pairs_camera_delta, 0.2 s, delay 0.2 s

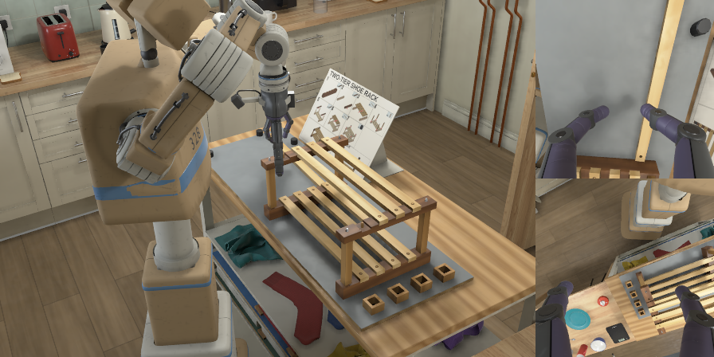R 20 -58 1291, 5 85 53, -5 -53 85, 126, tips 0 -74 146, 0 74 147. L 38 -148 2159, 4 85 53, 82 -33 47, 39, tips 0 28 147, 0 -28 147. Base. Camera 1161, -5 -85 -53

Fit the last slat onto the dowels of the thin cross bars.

R: position x=+0 y=+0 z=+0 rotation rx=-0.1 ry=+0.0 rz=+0.0 index index_x=+0 index_y=+0 index_z=+0 | L: position x=-1 y=+46 z=+36 rotation rx=-0.3 ry=-3.9 rz=-3.0 thumb thumb_x=+0 thumb_y=+0 thumb_z=+0 index index_x=+0 index_y=+0 index_z=+0 | base forward=+0 left=+0 turn_left=+0.0
